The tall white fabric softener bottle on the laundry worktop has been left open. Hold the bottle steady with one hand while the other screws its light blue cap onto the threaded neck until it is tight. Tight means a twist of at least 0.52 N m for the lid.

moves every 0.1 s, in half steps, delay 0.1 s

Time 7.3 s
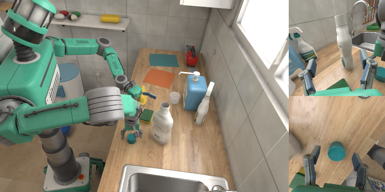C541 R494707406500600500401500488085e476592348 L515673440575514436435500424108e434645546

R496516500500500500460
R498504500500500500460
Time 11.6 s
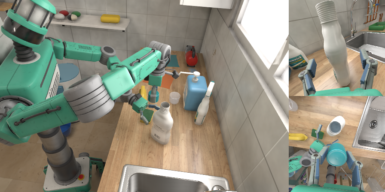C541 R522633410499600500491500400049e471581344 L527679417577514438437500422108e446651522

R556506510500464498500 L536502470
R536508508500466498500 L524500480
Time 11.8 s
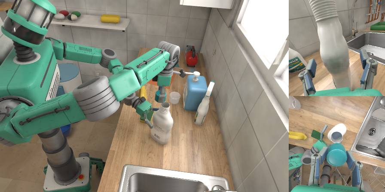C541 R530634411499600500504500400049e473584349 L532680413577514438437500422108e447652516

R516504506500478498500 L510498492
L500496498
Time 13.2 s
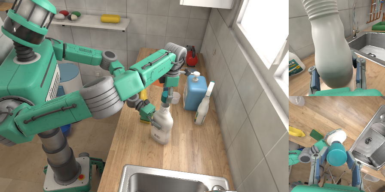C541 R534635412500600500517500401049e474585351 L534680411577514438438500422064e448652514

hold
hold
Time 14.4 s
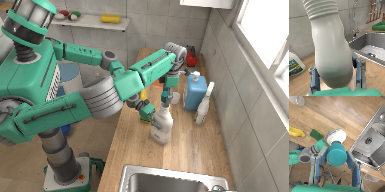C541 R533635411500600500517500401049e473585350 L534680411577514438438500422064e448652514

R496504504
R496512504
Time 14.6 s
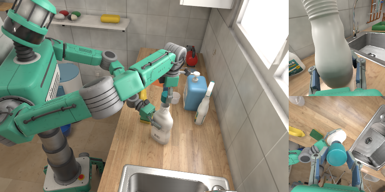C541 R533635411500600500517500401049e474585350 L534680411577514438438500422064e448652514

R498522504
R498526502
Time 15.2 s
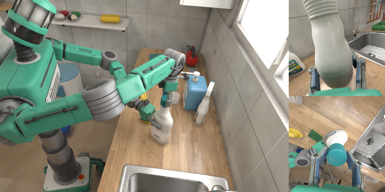C541 R533643412500600500517500401049e475588350 L534680411577514438438500422064e448652514

R496510500
hold
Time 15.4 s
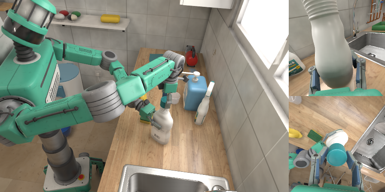C541 R533645412500600500517500401049e475588349 L534680411577514438438500422064e448652514

R496498500
hold
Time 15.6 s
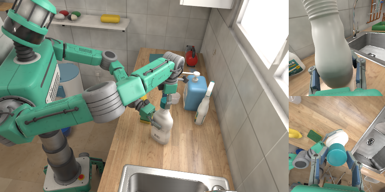C541 R533645412500600500517500401049e475588349 L534680411577514438438500422064e448652514

R496500502
R496512502e508520504
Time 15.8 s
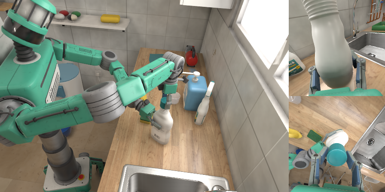C541 R533645412500600500517500401049e475588349 L534680411577514438438500422064e448652514

R496524500
R498530500
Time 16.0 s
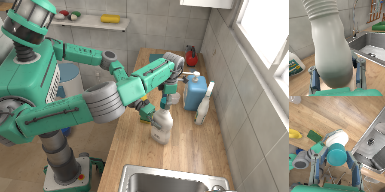C541 R533647412500600500516500401049e476590349 L534680411577514438438500422064e448652514

R498526500502504500500
R496516502502526500500
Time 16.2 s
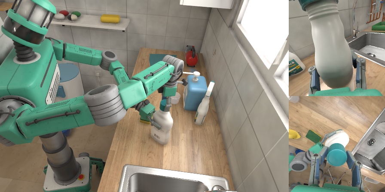C541 R534651412500600500516500401049e476591348 L534680411577514438438500422064e448652514

R496506502500554500500
R498506502500582500500
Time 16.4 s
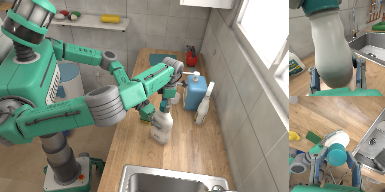C541 R533651412500600500510500400049e476591348 L534680411577514438438500422064e448652514

R498506502500600500500e498498512
R496506502500610500500
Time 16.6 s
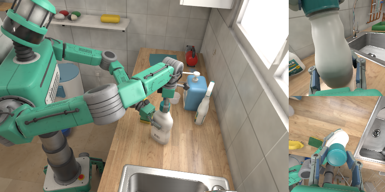C541 R533651412500600500474500404049e475589349 L534680411577514438438500422064e448652514

R498506502500612500500
R498506504500612500500e498496516
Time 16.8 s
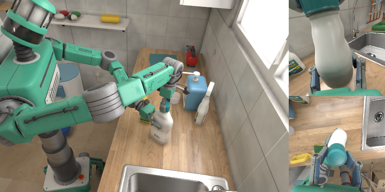C541 R533651412500600500439500421049e475587350 L534680411577514438438500422064e448652514

R498506504500612500500
R498506504500612500500
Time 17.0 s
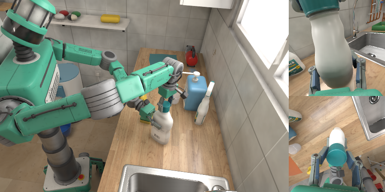C541 R533651412500600500413500451049e474586351 L534680411577514438438499422064e448652514

R498506504500612500500
R498506504500612500500e496494518
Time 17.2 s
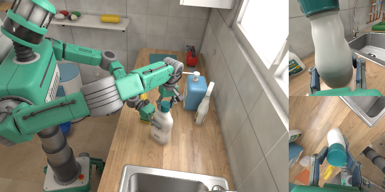C541 R533651412500600500401500488049e473584353 L534680411577514438438499422064e448652514

R498504502500612500500
R498504502500612500500
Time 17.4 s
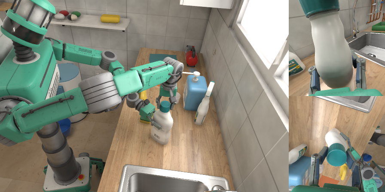C541 R533651412500600500404500527049e472582354 L534680411577514438438499422064e448652514

R498504502500612500500e494494522
R498504502500612500500 L496496500
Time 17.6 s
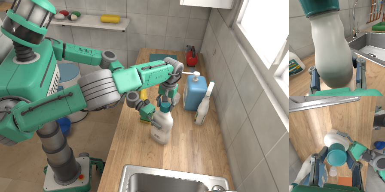C541 R533651412500600500422500562049e471580356 L534680411577515438438499422064e448652514

R498504502500612500500
R500504502500612500500e494494524
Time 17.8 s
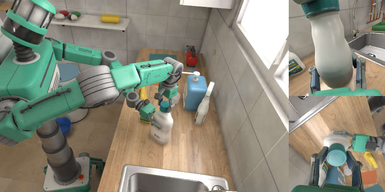C541 R533651412500600500451500587049e470578358 L534680411577515438438499422064e448651514

R500504502500612500500
R500504502500612500500
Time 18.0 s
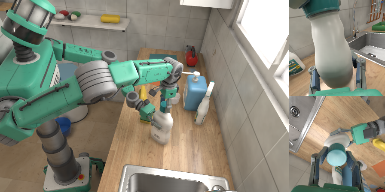C541 R533651412500600500489500599049e469577360 L534680411577515438438499422064e448651514

R500504500500612500500e494496526
R498502500500612500500
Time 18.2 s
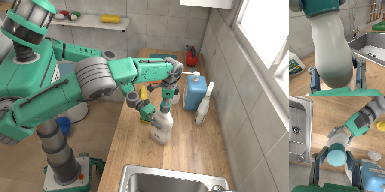C541 R533651412500600500528500596049e467575362 L534680411577515438438499422064e448652514

R500502500500614498500
R500502500500614498500
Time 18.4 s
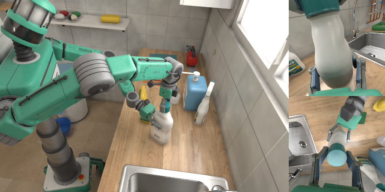C541 R533651412499600500563500578049e466573365 L534680411577515438438499422064e448651514

R498502500500610500500e494500530
R500502500500594500500
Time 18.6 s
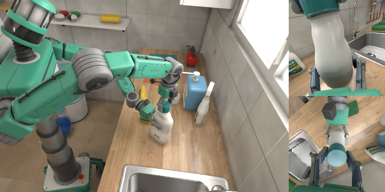C541 R533652412500600500588500548049e464572368 L534680411577515438437500422064e448652514

R500502498500580500500
R498500500500562498500
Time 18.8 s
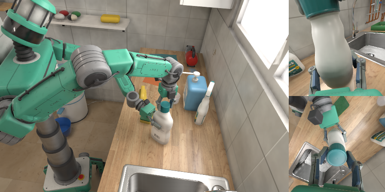C541 R533652412499600500598501520049e463572370 L534680411576514437436500423064e448652514

R498500500500546498500
R498500500500528500500
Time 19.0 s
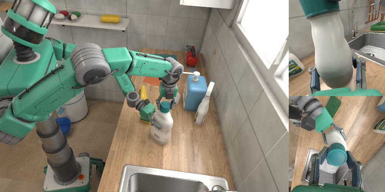C541 R533652412500600500600500502048e462571371 L534680411576514436436500423064e448652514

hold
hold
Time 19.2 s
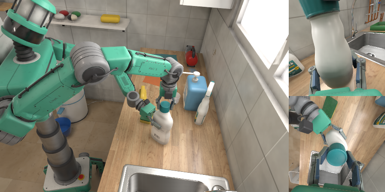C541 R533652412500600500600500496048e462571371 L534680411576514436435500424064e448652514

R498500500500508498531 L498496500500494500535
hold
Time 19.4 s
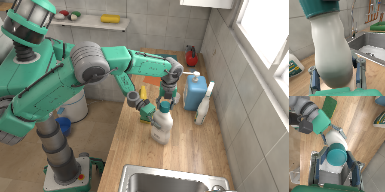C541 R533652412500600500600500496048e462570371 L534680411576514436435500424064e448652514

hold
hold
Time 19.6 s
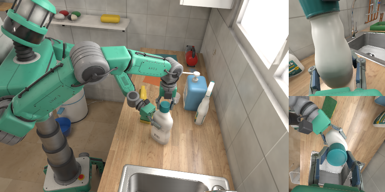C541 R533652412500600500600500495054e462571372 L534680411576514436436500423074e448652514

R498496500
R498494500500502500500
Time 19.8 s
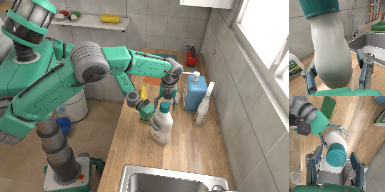C541 R533652412500600500600500493079e462571372 L534680411577514438437500422100e448652514

R496492500 L494496502
R496480500 L482494512
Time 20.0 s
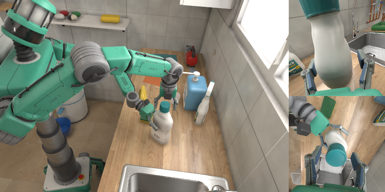C541 R534652412500600500600500493079e462571372 L534680411577514438437500422100e448651514

R496464500 L468492524
R496446502 L456488538
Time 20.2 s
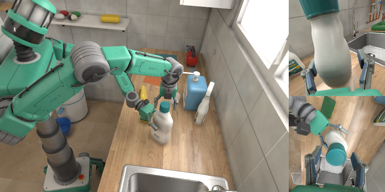C541 R534650412500600500600500493080e461569372 L532680412577515438437500422100e447651518

R492436500500500498500e494490492 L446486542
R486434498506500484500e472462476 L442486544e482490558
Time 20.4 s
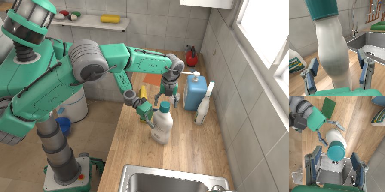C541 R533645412500600500600500493079e460567371 L528679416577515438438500422100e445650524

R478438492512500470500 L442486544e480488556
R464448488516500462500 L442486544
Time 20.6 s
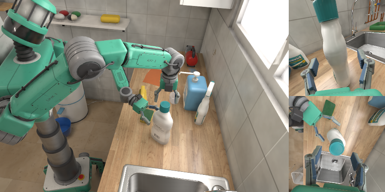C541 R532638412507600503599493492079e454560367 L522678421577515438438500422100e443648530

R456456482516500460500 L444484542
R458470484516500460500 L454490534
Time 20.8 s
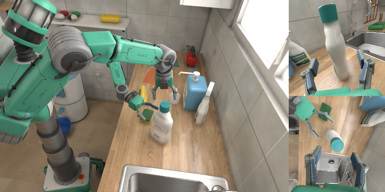C541 R529633410521597509598479491079e445551363 L516677426577514438438500422100e440647536

R470478488514500464500 L468492524
R486488494508500478500 L484496512
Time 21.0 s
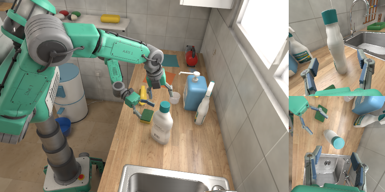C541 R524631409535593514594466490079e436545360 L512676429577514438438500422100e439647539

R496494498504500492500
hold
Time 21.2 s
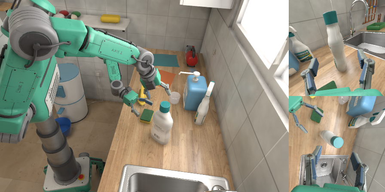C541 R523630409541590516591460489079e435544360 L510675430577514438438500422099e438647540

R500500498500500500500
hold
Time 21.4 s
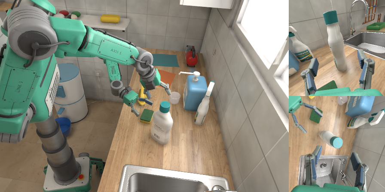C541 R524630409541590516591460489079e435544360 L511676430577514438438500422100e438647540

hold
hold
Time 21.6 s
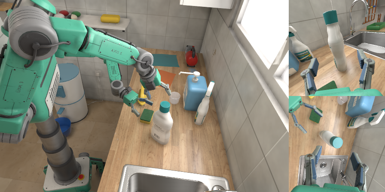C541 R524630408541590516591460489080e435544360 L511676430577514438437500422100e438647540

hold
L498496498
R500498498 L498496496
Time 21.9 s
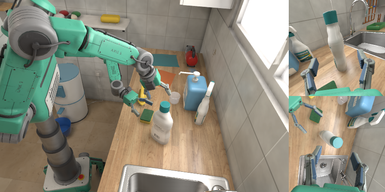C541 R524630408541590516591460489079e435544360 L511676430577514438437500422100e438647540

hold
hold
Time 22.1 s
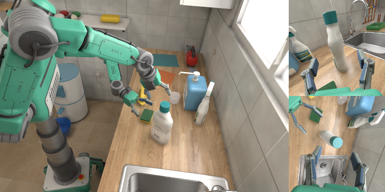C541 R524630408541590516591460489079e435545360 L511676430577514438437500422100e438647539

hold
hold
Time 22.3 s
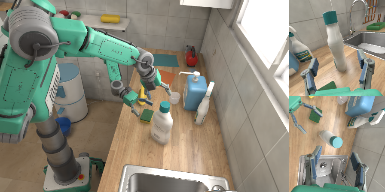C541 R524630408541590516591460489079e435545360 L511676430577514438437500422100e438647539

hold
hold
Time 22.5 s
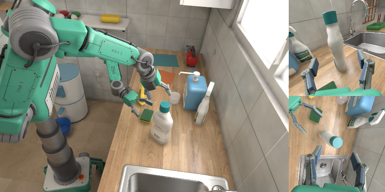C541 R524630408541590516591460489079e435545360 L511676430577514438437500422100e438647539

hold
hold
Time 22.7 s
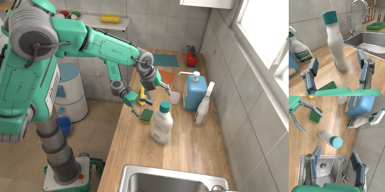C541 R524630408541590516591460489079e435545360 L511676430577514438437500422100e438647540

hold
hold
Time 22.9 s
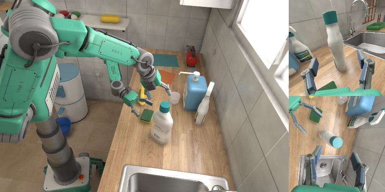C541 R524630408541590516591460489079e435545360 L511676430577514438437500422100e438647540

done
